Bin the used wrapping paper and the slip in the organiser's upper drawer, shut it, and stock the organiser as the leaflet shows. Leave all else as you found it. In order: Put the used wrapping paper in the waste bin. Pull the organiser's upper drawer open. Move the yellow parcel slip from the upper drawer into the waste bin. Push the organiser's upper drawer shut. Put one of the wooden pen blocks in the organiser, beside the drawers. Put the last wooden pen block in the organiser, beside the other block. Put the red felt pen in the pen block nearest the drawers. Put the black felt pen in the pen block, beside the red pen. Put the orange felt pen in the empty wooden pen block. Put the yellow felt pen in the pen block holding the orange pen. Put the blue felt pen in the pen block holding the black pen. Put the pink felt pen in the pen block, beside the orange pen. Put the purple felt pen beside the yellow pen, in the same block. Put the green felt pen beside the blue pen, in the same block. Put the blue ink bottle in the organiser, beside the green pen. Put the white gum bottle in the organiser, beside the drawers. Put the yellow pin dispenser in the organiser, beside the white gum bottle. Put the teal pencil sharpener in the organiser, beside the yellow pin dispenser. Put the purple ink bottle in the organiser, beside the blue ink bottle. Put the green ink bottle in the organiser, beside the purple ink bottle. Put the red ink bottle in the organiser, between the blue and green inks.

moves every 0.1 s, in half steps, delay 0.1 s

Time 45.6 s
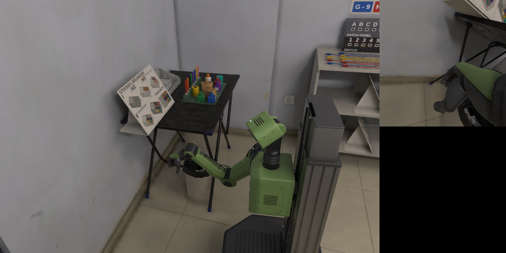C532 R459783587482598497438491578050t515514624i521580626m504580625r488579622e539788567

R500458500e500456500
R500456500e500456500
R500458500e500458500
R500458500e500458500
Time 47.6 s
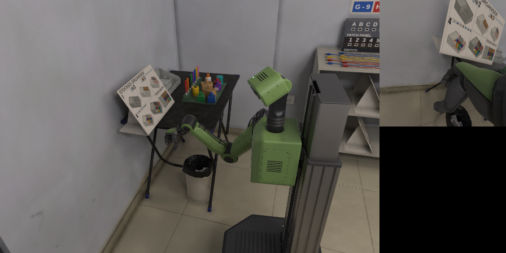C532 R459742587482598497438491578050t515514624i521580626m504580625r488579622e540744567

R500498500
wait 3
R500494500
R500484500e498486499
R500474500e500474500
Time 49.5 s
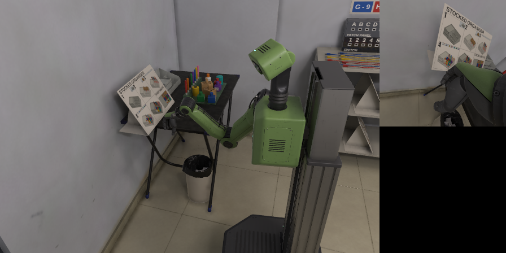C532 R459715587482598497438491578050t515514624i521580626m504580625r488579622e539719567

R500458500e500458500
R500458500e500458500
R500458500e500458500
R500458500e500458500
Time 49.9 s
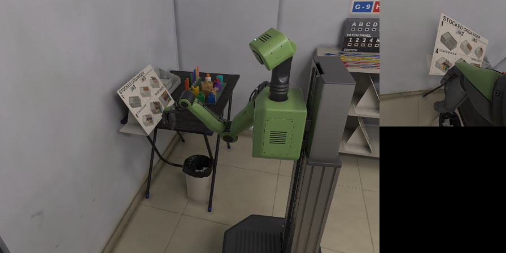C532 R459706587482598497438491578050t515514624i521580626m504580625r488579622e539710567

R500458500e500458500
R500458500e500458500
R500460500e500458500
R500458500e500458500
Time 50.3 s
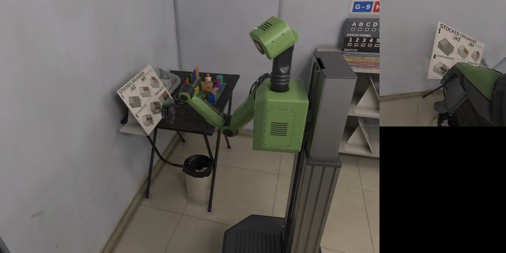C532 R459698587482598497438491578050t515514624i521580626m504580625r488579622e539701567

R500458500e500458500
R500458500e500458500
R500460500e500458500
R500460500e500458500
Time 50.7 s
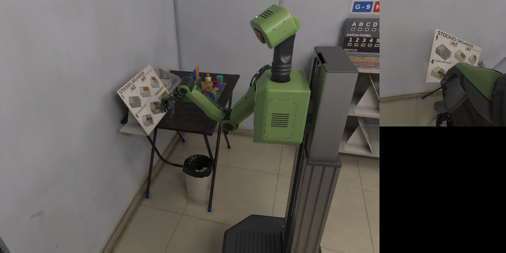C532 R459689587482598497438491578050t515514624i521580626m504580625r488579622e539692567

R500456500e498458499
R501458498e500458500
R501458498e500458500
R500460500e501458498
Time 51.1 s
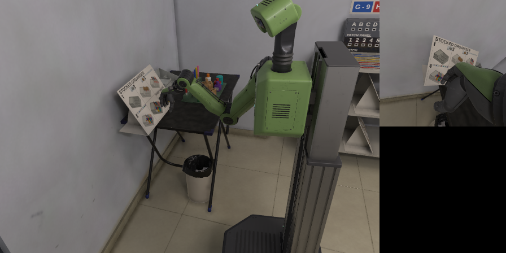C532 R459680587482598497438491578050t515514624i521580626m504580625r488579622e539683567

R500464500e504460498
R500474500e506466499
R500484500e504478498
hold
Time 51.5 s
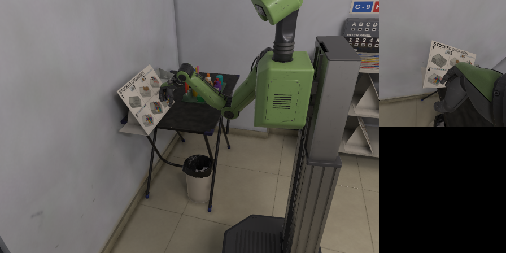C532 R459673587482598497438491578050t515514624i521580626m504580625r488579622e540675567

hold
hold
hold
hold
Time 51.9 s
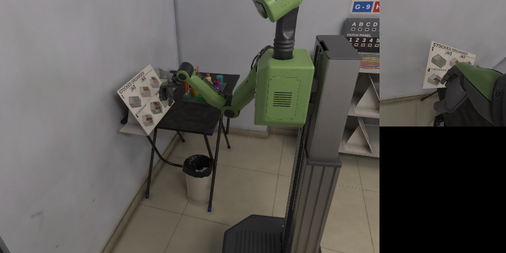C532 R459672587482598497438491578050t515514624i521580626m504580625r488579622e540674567

Rt500498500i500503500m500496499
Rt500490501i498511501m500481490r500489496
Rt500481501i496520500m501467470r501469480
Rt500478499i495521498m502471461r502464460
Rt500484498m501487467r502476452
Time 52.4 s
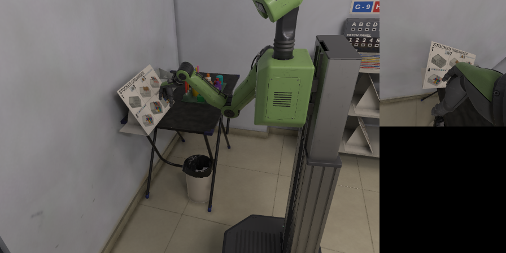C532 R459672587482598497438491578060t515499626i518597626m505551603r488555608e540674567

Ri498505498m501496483
Rm501498493
Rm500500495r500500496
hold
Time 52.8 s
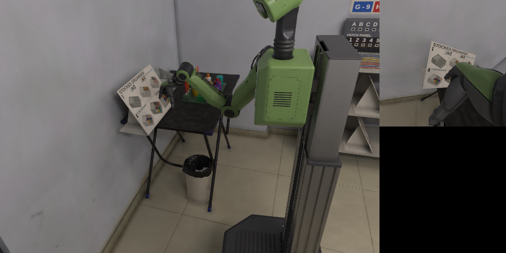C532 R459672587482598497438491578070t515488623i515603625m506543578r490540567e540674567

hold
hold
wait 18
R504500491504494501500t500510502i500496501
R508502481509486501500t500516502i500488501
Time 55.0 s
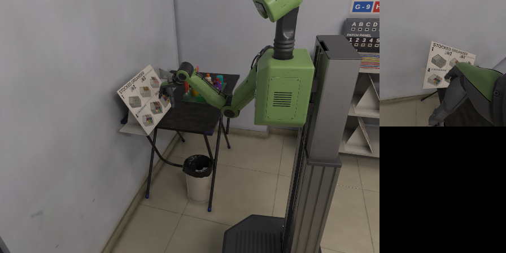C532 R459672587482598497438491578070t515488623i515603625m506544575r490540566e540674567

R514508470513478502500t500514501i500489500
R518514464515472503500t500504500i500492499
R523520457518470503500t500502499i500498499
R525522454519468504500t500501500
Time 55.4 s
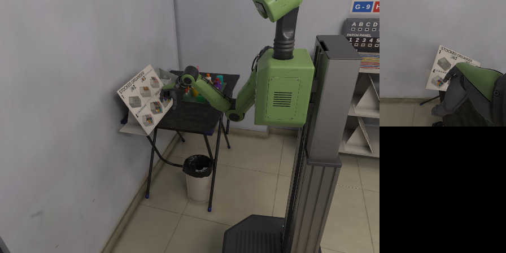C532 R462674581480598504426482565049t515502625i515590625m506544575r490540566e545678564

R525520454518468506500
R526518457517472504500
R521512466514478505500
R516508474509484504500
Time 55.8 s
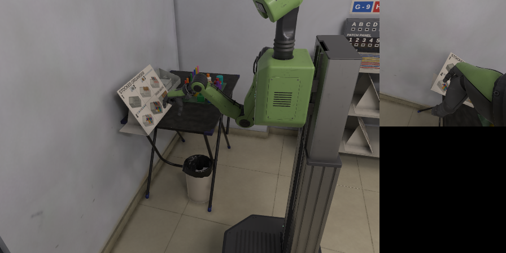C532 R468678572476596512415473545048t515504625i515589625m506544575r490540566e556684559

R508504486506492502500
hold
R498500499500500500500
hold
hold
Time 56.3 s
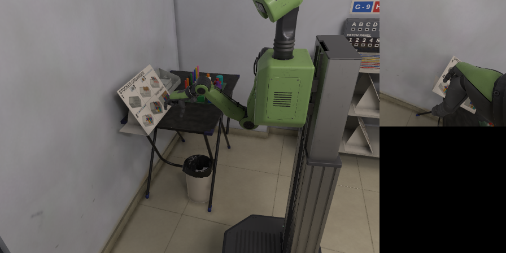C532 R469679570473595514413470539048t515504625i515589625m506544575r490540566e561686556

B500500499
B500500496
B499500491
B499500484
R501500498 B499500477
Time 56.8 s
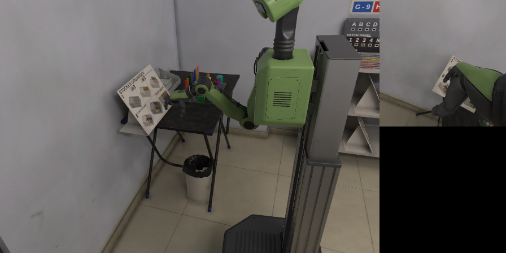C532 R470679571474595514413470540048t515504625i515589625m506544575r490540566e561686557

B498500470
R500500500 B497500464
B497500458
B497500453
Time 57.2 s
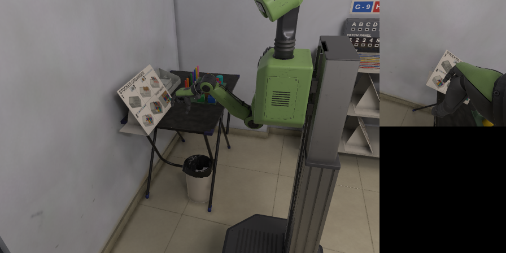C532 R478679580475595516417470547048t515504625i515589625m506544575r490540566e568686558

R502500501 B497500447
B497500442
B496500437
B496500432
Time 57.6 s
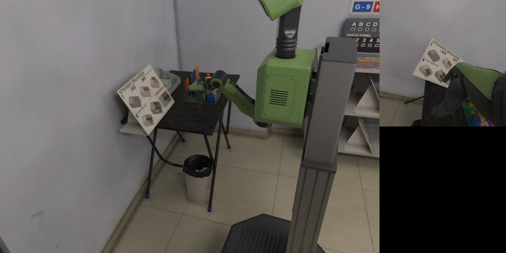C532 R495679595478595520425470559048t515504625i515589625m506544575r490540566e581686559

B495500428
B495500424
B495500421
B495500418
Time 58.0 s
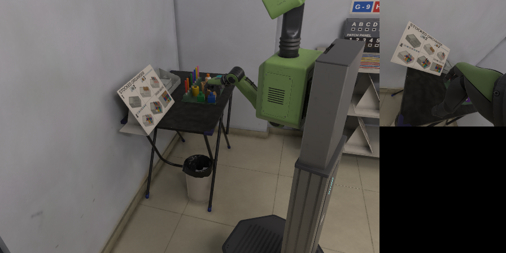C532 R522679610482595524439470573048t515504625i515589625m506544575r490540566e598686558

B495500416
B494501414
B494501412
R503498500 B494501412
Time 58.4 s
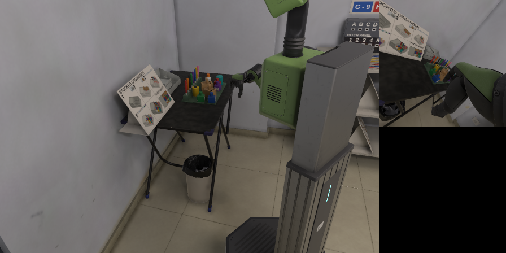C532 R556679621489595528458470586048t515504625i515589625m506544575r490540566e618686551

B495501411
B495501412
B494501413
R500500500 B494501414
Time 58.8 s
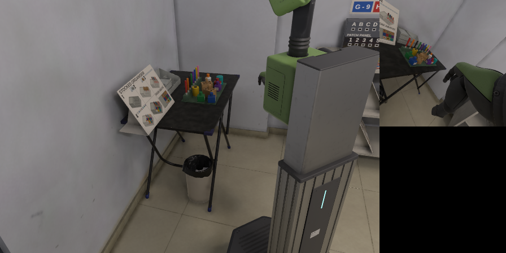C532 R594678623496595530482470594048t515504625i515589625m506544575r490540566e636686540

B495501415
B495501418
B495501421
B495500425
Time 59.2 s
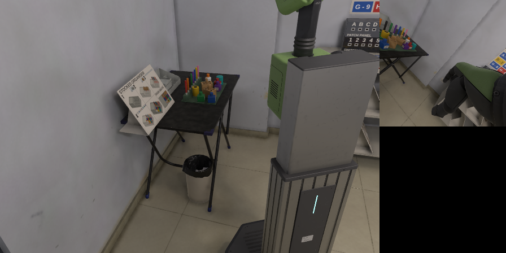C532 R630679615504595530505470595048t515504625i515589625m506544575r490540566e650686524

B496500428
B496500432
R499500502 B496500436
B496500441
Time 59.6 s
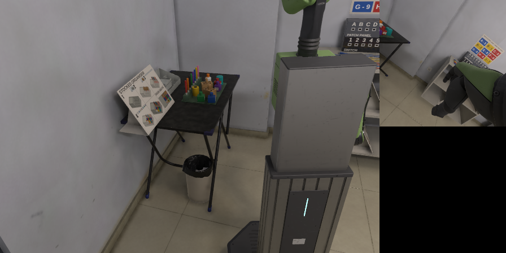C532 R658679602510595528525470592048t515504625i515589625m506544575r490540566e659686509

B497500447
B497500452
B497500458
B498500464
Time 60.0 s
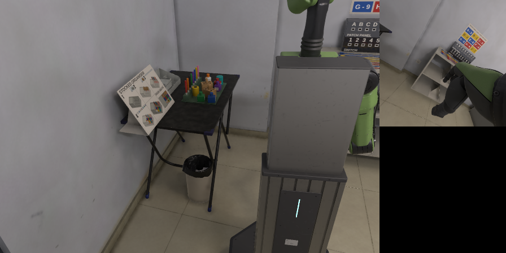C532 R677679588514595526540470587048t515504625i515589625m506544575r490540566e663686496

B498500470
R499500502 B499500477
B499500483
R499500502 B499500490
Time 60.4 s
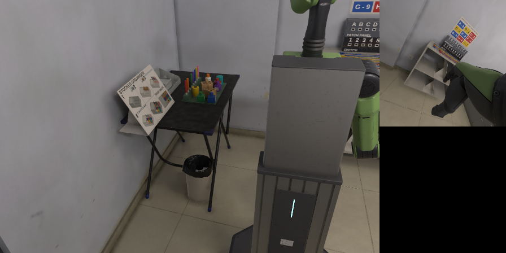C532 R687679579517595525547470583048t515504625i515589625m506544575r490540566e664686489

R499500502 B500500496
B504500501
B511500503
B518500505
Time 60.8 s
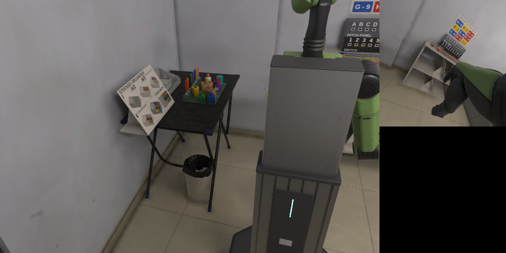C532 R689678577517595525549470582048t515504625i515589625m506544575r490540566e665686488

B524500506
B531501508
B537501509
B543501509
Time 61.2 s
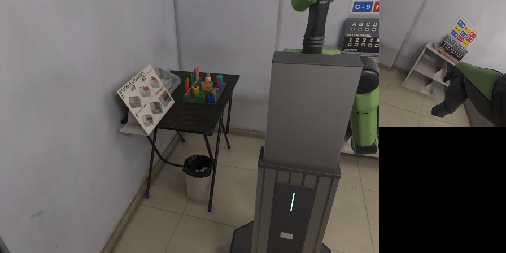C532 R690678588517595525547470583048t515504625i515589625m506544575r490540566e667686499

B548501509
B554501512
B559501513
B563501514
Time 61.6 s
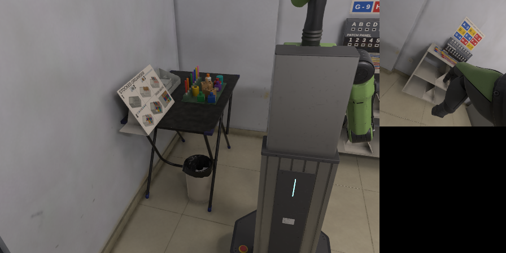C532 R692678611516595526545470584048t515504625i515589625m506544575r490540566e672686520

B566501515
B569501516
B572501517
B573501517
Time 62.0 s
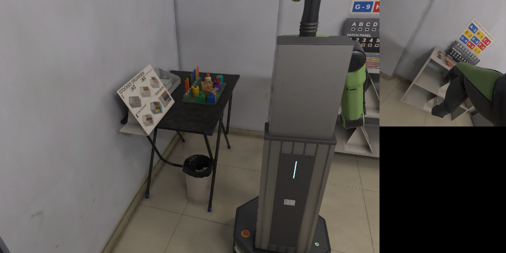C532 R693678642515595526541470586048t515504625i515589625m506544575r490540566e678686550

B575501517
B576501518
B576501518
B574501518
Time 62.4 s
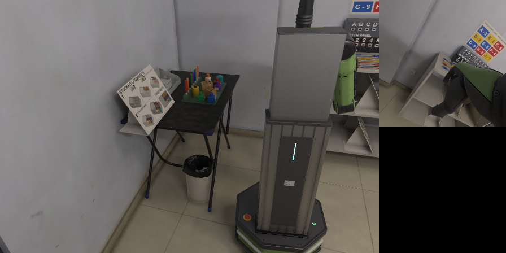C532 R694678677513595527536470588048t515504625i515589625m506544575r490540566e683686585

B573501518
B571502518
B569501517
B566501514
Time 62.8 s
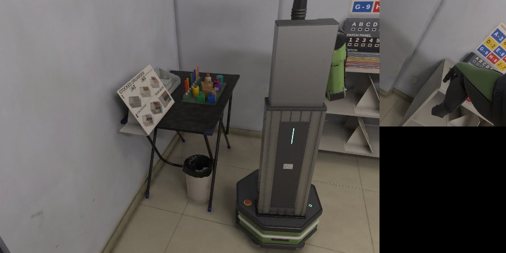C532 R691679712512595528531470590048t515504625i515589625m506544575r490540566e685686619

B563501513
B558501514
B553501512
B549501511
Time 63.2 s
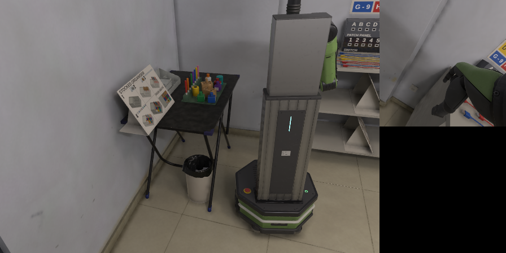C532 R689679741511595528528470591048t515504625i515589625m506544575r490540566e687686648

B543501510
B537501508
B531500506
B524500504
